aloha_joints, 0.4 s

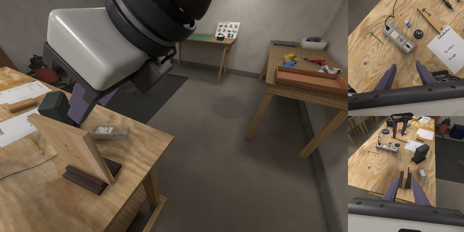R joints 123 20 -82 113 103 -56 -145, 348 138 336, 27 66 -70, 93 -38 0, 42. L joints 138 65 -124 76 -90 112 113, 420 566 250, -10 28 -96, 94 35 0, 65. Torso joints 390. Base. Head 0 39. Camera 156 0 470, 78 0 -63, 0 -100 0
[2.407, 1.128, -2.166, 1.327, -1.577, 1.955, 1.969, 0.51, 2.150, 0.351, -1.423, 1.964, 1.790, -0.979, -2.530, 0.32, 0.390, 0.000, 0.000, 0.000, -0.001, 0.680]

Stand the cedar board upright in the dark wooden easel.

[2.408, 1.128, -2.166, 1.328, -1.578, 1.956, 1.970, 0.51, 2.176, 0.371, -1.391, 1.944, 1.853, -1.016, -2.564, 0.32, 0.389, 0.000, 0.000, 0.000, 0.000, 0.679]
